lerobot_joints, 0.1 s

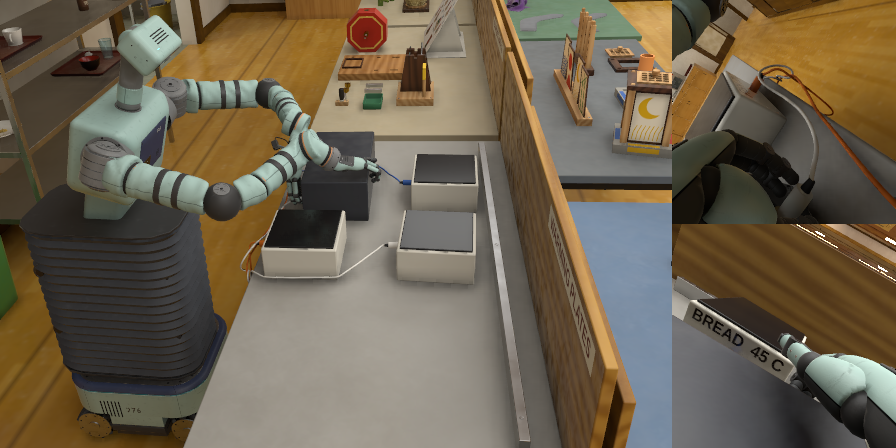R joints 89 29 -55 75 52 -73 95, 727 23 90, 25 31 -92, 97 -5 24, 0, tips 54 81 67, 19 66 88, 4 71 93. L joints 90 50 -66 99 110 -63 -14, 547 14 47, 16 -1 -99, 5 100 0, 28, tips 15 -21 104, 21 -61 105, 5 -62 105. Torso joints 113. Base. Camera 906 -1592 934, -14 85 -51, 99 13 -6
{"right_j1.pos": 89.4, "right_j2.pos": 29.4, "right_j3.pos": -55.2, "right_j4.pos": 75.4, "right_j5.pos": 52.0, "right_j6.pos": -72.5, "right_j7.pos": 94.5, "right_grip.pos": 0, "right_thumb_x.pos": 54.2, "right_thumb_y.pos": 80.8, "right_thumb_z.pos": 66.6, "right_index_x.pos": 19.2, "right_index_y.pos": 66.1, "right_index_z.pos": 87.9, "right_middle_x.pos": 4.3, "right_middle_y.pos": 70.7, "right_middle_z.pos": 93.3, "left_j1.pos": 89.5, "left_j2.pos": 49.8, "left_j3.pos": -65.7, "left_j4.pos": 99.4, "left_j5.pos": 109.8, "left_j6.pos": -63.4, "left_j7.pos": -13.7, "left_grip.pos": 35, "left_thumb_x.pos": 15.1, "left_thumb_y.pos": -20.8, "left_thumb_z.pos": 104.2, "left_index_x.pos": 21.1, "left_index_y.pos": -61.3, "left_index_z.pos": 105.5, "left_middle_x.pos": 5.3, "left_middle_y.pos": -61.7, "left_middle_z.pos": 105.0, "t1.pos": 113.1, "forward.pos": 0.0, "left.pos": 0.0, "turn_left.pos": 0.0}

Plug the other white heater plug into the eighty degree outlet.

{"right_j1.pos": 89.4, "right_j2.pos": 29.4, "right_j3.pos": -55.2, "right_j4.pos": 75.4, "right_j5.pos": 51.9, "right_j6.pos": -72.5, "right_j7.pos": 94.5, "right_grip.pos": 0, "right_thumb_x.pos": 54.3, "right_thumb_y.pos": 80.7, "right_thumb_z.pos": 66.6, "right_index_x.pos": 19.2, "right_index_y.pos": 66.6, "right_index_z.pos": 88.1, "right_middle_x.pos": 4.3, "right_middle_y.pos": 70.9, "right_middle_z.pos": 93.4, "left_j1.pos": 89.6, "left_j2.pos": 49.9, "left_j3.pos": -65.7, "left_j4.pos": 99.4, "left_j5.pos": 110.1, "left_j6.pos": -63.5, "left_j7.pos": -13.7, "left_grip.pos": 37, "left_thumb_x.pos": 13.5, "left_thumb_y.pos": -19.1, "left_thumb_z.pos": 104.1, "left_index_x.pos": 20.1, "left_index_y.pos": -60.3, "left_index_z.pos": 105.4, "left_middle_x.pos": 5.3, "left_middle_y.pos": -60.7, "left_middle_z.pos": 105.0, "t1.pos": 113.2, "forward.pos": 0.0, "left.pos": 0.0, "turn_left.pos": 0.0}
